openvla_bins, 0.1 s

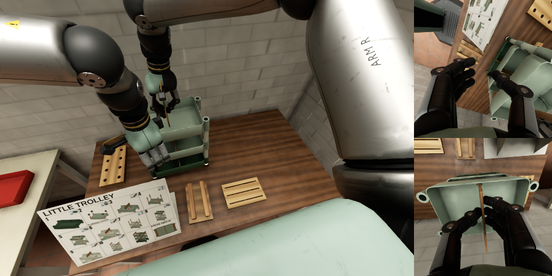R -146 -100 560, -9 63 77, -95 17 -25, 0, tips 0 -10 144, 23 7 146, 0 7 146, -23 7 146. L -158 54 479, 0 61 79, -59 -63 49, 30, tips 0 25 145, 23 -23 146, 0 -23 146, -23 -23 147. Base. Camera 830, 0 -61 -79

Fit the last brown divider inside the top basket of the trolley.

128 128 130 131 127 129 1 128 128 128 128 128 128 128 128 128 128 128 128 128 128 128 128 128 128 61 128 128 128 128 128 128 128 128 128 128 128 128 128 128 128
